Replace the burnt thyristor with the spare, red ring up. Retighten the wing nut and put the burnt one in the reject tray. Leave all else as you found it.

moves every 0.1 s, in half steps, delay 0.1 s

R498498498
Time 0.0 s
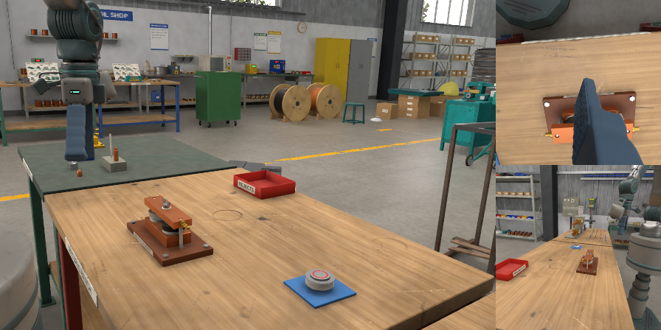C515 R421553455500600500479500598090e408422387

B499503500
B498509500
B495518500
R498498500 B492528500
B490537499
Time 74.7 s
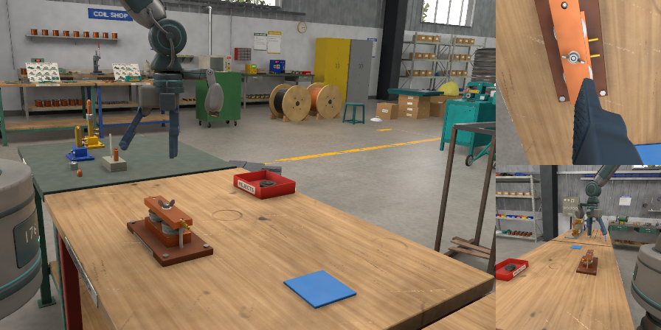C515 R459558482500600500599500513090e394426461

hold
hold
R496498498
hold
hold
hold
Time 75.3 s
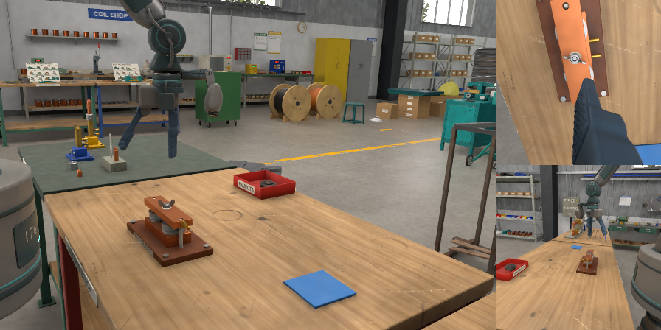C515 R458558482500600500599500513090e394426461

hold
hold
hold
hold
hold
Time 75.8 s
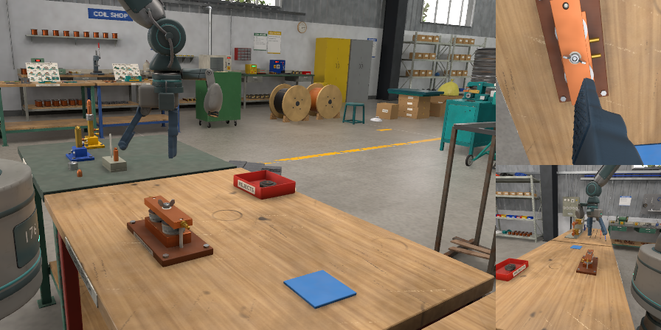C515 R458558482500600500599500513090e394426461

hold
hold
hold
hold
hold
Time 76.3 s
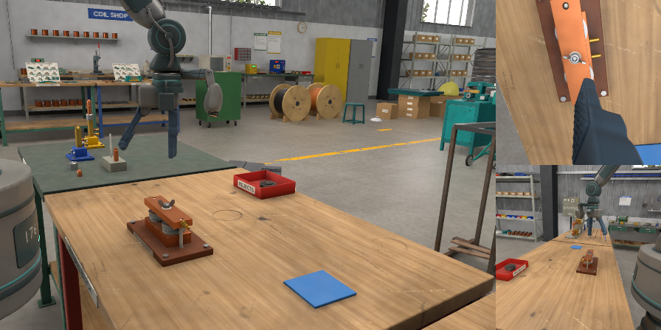C515 R458558482500600500599500513090e394426461

done
